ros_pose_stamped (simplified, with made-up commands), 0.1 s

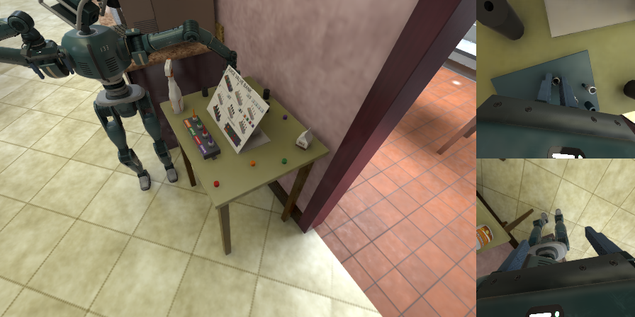R 279 -139 360, -1 0 -100, 0 -100 0, 110. L 181 712 27, 30 -8 -95, -27 -96 -1, 16. Base. Camera 1412 316 907, -59 21 -78, 33 94 1
right_pose: {position: {x: 0.2791, y: -0.1390, z: 0.3600}, orientation: {x: -1.000, y: 0.000, z: 0.006, w: 0.002}}
right_gripper: {position: 0.1100}
left_pose: {position: {x: 0.1810, y: 0.7124, z: 0.0267}, orientation: {x: 0.978, y: -0.138, z: 0.155, w: 0.018}}
left_gripper: {position: 0.0162}
base: {forward: 0.0000, left: 0.0000, turn_left: 0.000}

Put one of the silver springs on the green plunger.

right_pose: {position: {x: 0.2791, y: -0.1391, z: 0.3597}, orientation: {x: -1.000, y: 0.000, z: 0.006, w: 0.002}}
left_pose: {position: {x: 0.1809, y: 0.7124, z: 0.0267}, orientation: {x: 0.978, y: -0.138, z: 0.155, w: 0.018}}
left_gripper: {position: 0.0101}
